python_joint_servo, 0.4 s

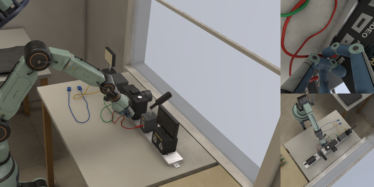R joints 1 12 101 9 22 -12, 606 3 41, 53 4 -85, 84 6 53, 17, tips 0 28 101, 7 -6 124, -10 -6 125. Torso joints 64. Base. Camera 25 -1316 1071, 37 77 -53, 92 -37 10
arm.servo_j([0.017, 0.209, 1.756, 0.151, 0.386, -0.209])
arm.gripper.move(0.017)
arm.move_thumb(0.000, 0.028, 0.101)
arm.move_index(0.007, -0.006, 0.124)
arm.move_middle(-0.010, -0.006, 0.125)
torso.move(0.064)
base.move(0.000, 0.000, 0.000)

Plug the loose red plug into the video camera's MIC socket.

arm.servo_j([0.019, 0.188, 1.787, 0.161, 0.370, -0.221])
arm.gripper.move(0.000)
arm.move_thumb(0.000, 0.028, 0.103)
arm.move_index(0.000, -0.002, 0.122)
arm.move_middle(-0.004, -0.001, 0.125)
